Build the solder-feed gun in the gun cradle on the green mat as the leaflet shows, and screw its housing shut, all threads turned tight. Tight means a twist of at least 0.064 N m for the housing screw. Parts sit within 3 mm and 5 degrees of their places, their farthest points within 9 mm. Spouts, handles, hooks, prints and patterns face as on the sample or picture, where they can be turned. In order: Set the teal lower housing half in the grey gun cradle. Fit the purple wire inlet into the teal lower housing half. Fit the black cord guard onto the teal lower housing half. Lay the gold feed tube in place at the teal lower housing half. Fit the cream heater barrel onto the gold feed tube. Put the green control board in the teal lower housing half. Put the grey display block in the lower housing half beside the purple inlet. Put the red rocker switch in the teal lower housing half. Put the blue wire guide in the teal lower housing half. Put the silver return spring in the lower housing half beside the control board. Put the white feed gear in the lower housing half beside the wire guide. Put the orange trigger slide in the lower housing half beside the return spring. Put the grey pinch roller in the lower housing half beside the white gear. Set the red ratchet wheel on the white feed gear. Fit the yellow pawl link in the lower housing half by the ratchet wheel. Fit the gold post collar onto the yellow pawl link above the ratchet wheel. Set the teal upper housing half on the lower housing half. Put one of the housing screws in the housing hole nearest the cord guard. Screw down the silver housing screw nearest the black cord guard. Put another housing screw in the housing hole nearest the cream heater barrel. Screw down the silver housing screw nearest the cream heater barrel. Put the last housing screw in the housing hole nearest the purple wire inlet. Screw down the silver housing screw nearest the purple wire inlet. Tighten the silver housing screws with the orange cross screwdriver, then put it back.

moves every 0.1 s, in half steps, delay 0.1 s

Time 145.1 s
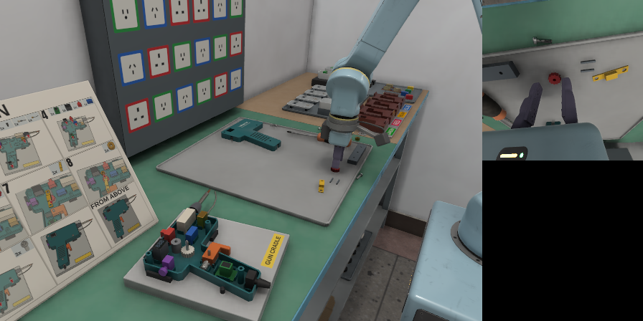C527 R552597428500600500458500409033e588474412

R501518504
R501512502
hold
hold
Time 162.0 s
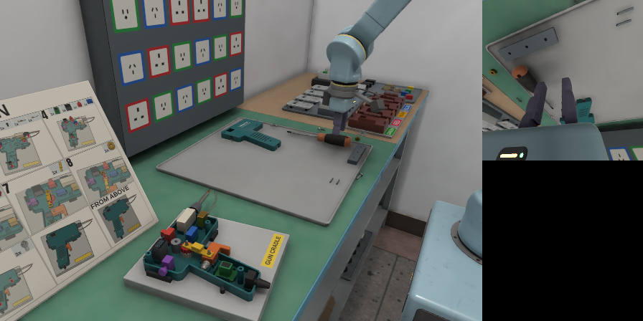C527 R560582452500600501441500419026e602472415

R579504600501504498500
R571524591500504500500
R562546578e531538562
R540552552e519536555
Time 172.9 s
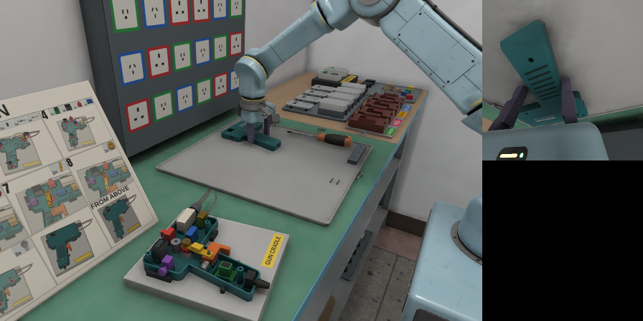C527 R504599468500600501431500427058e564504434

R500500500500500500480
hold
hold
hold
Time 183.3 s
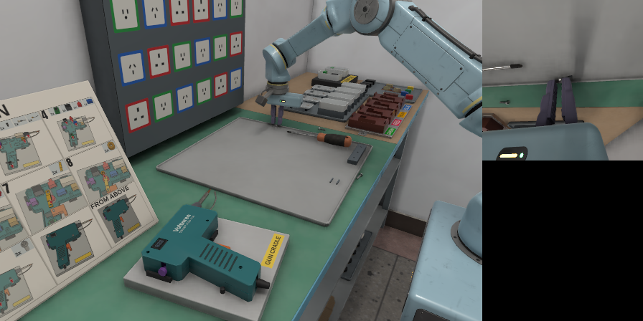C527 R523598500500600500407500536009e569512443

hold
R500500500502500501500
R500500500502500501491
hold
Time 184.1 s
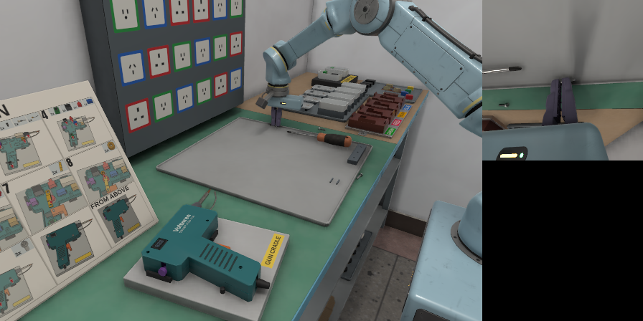C527 R523598500500600501407500536003e569511443

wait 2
R499498498
R494496492
R488498482
R485500477
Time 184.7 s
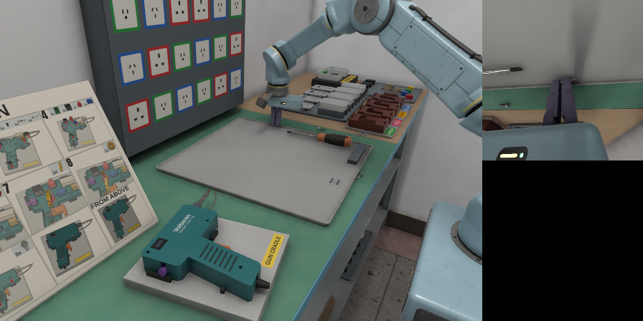C527 R522598498500600501407500536002e568510442

R487502480
R491502487
hold
R499500498500500500510
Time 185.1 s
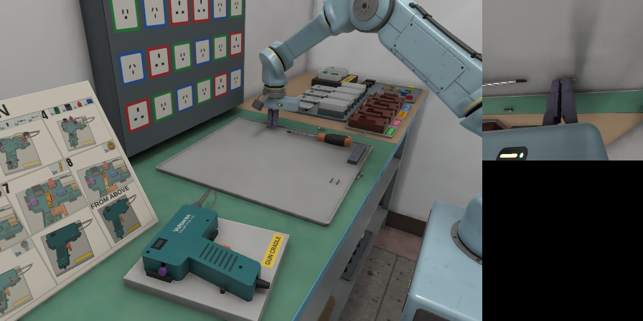C527 R520598495500600501407500536002e567509440

R500500500500500500503
hold
hold
hold
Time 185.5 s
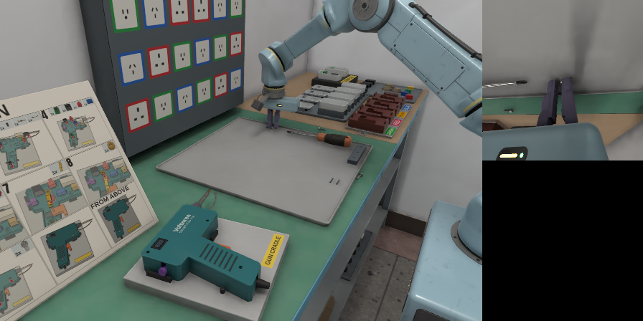C527 R520598495500600501407500536008e567509440

hold
hold
R498500501
R496498501
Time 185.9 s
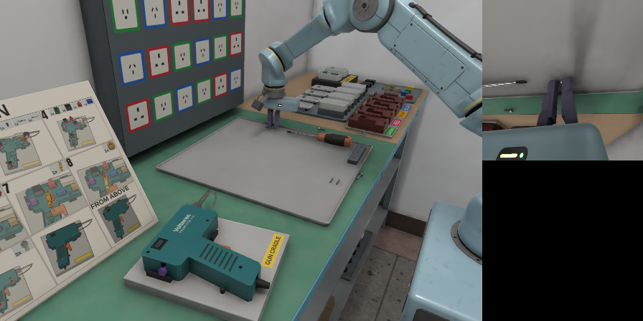C527 R520598495500600501407500536008e567510440

R498492499500490500500
R500488500500476500500
R500490500500450500500
R500494500500426500512
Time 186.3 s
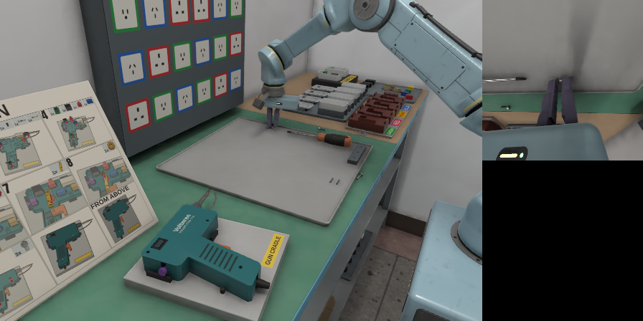C527 R519596495500600501402500517008e568509441

R500494500498410499500
R500494500498406499500
R499496498500402500500
R499496498500404500500
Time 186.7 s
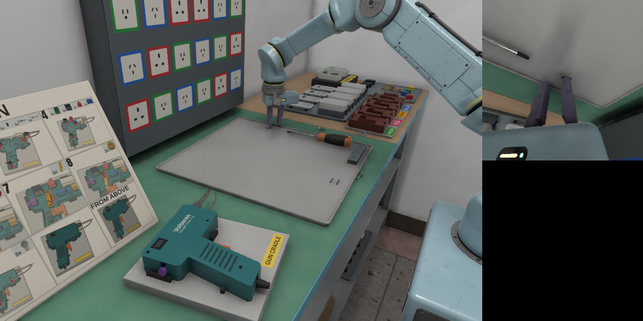C527 R519595495500600501413501450020e572509443

R499496498500406500500
R499498496500414500500
R498500491500438500500
R497504489500466500500
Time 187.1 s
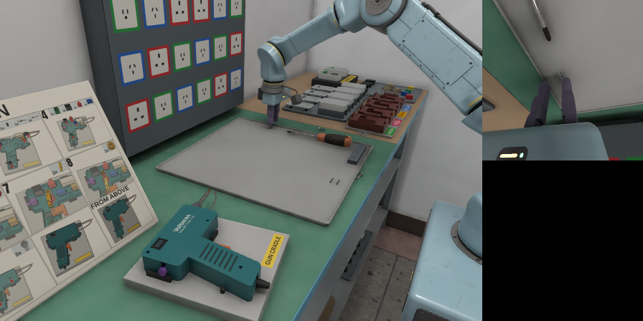C527 R519594495500600501454501411020e575510445

R498504493500484500500
R499500498
hold
hold
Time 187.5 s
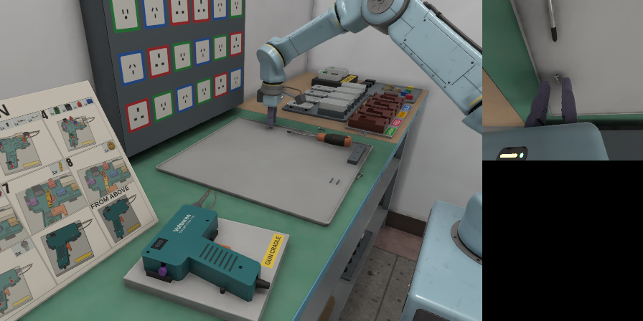C527 R519595493501600501464501407020e575510445

R504508501500508500496
R507516504499512502500e508506508
R507522504499508502500e508510510
R505520505e502512509
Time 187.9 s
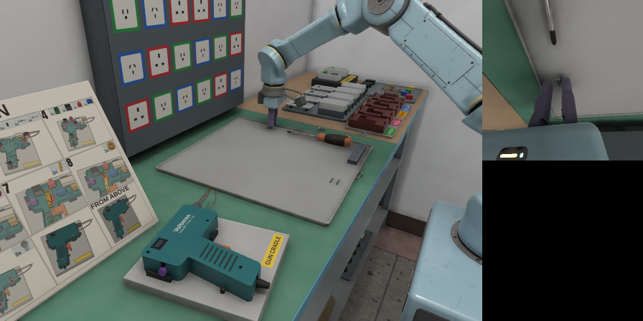C527 R520598494500600501459500409016e576511447

R501512502e499508504
Re499502502
hold
R500500500501500498491
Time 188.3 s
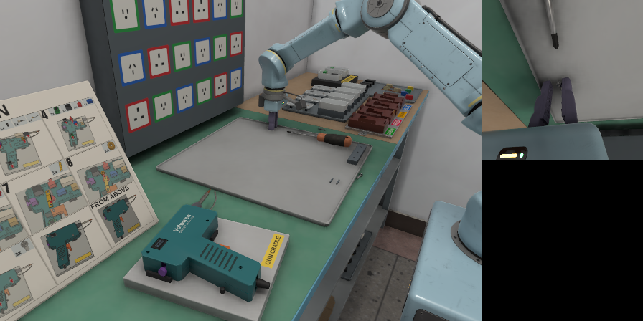C527 R520599494500600501459501409016e576512447

hold
hold
hold
hold
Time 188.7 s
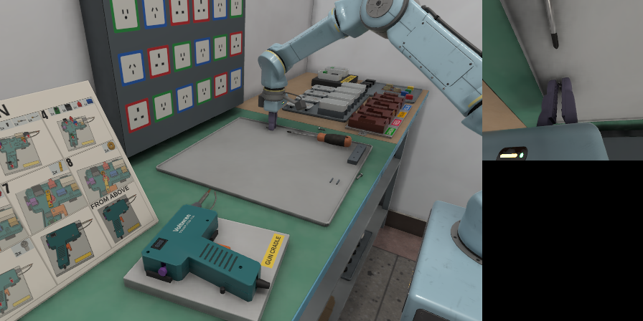C527 R520599494501600501459501409008e576512447

R500500500499500502497
hold
hold
hold
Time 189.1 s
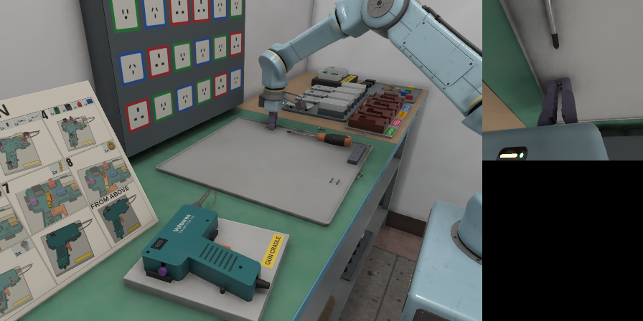C527 R520599494500600501458500409007e576512447

R500480500
R500460492501500498500
R495448457499492496500
R490452419498480493500
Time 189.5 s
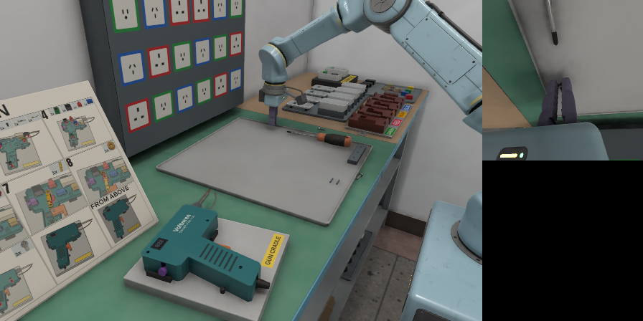C527 R520593491501600500460501408007e576506444

R490468390497464489500
R490488375494452482500
R489500371495446478500e475466452
R490500375497444479500
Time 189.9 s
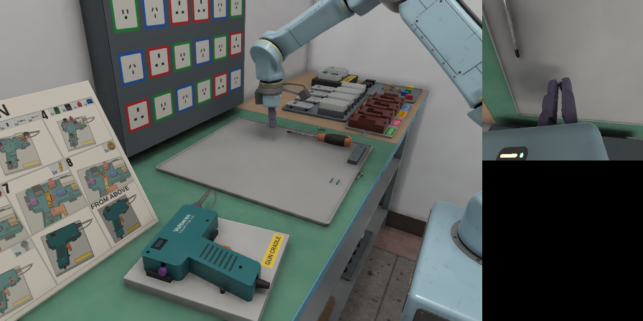C527 R517589462515599501497501400007e573496433

R490500375501444480500
R488500375504444478500
R488498375506444479500
R488498375506444479500
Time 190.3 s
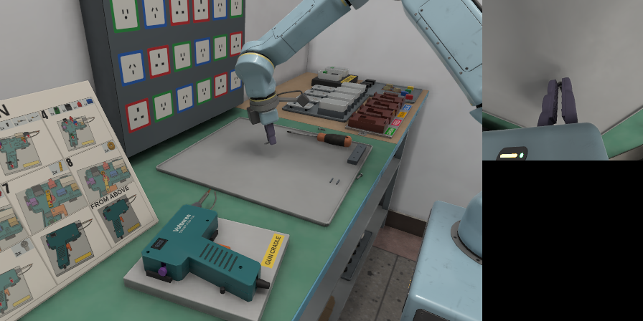C527 R515588435527595513539502408007e566490419

R487498377507444481500
R487500379511444482500e462490432
R485498376513444483500
R484498380514446485500
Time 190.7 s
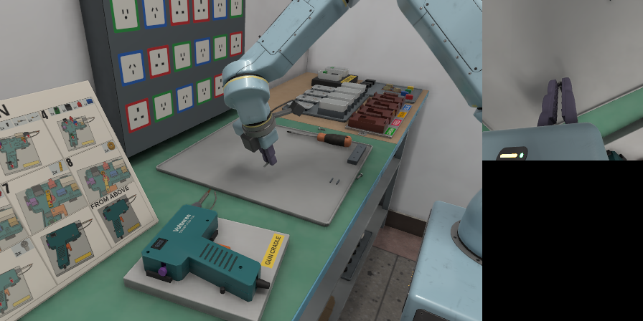C527 R512588408530589534573501432007e557487404

R483498378516444488500
R484502380515448490500
R485516386513458491500
R484532395510470494500
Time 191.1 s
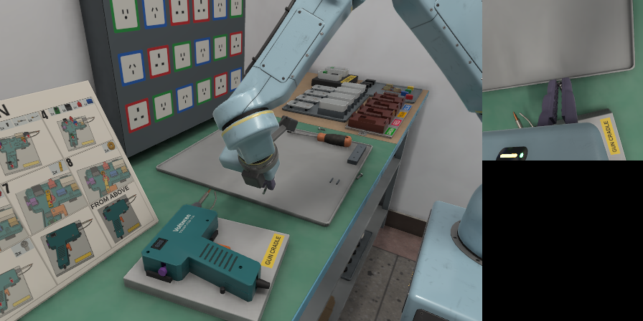C527 R509589385522583551591501459007e549488386

R490540429505484497500e456534462
R495538464
R499524489500500500500
hold
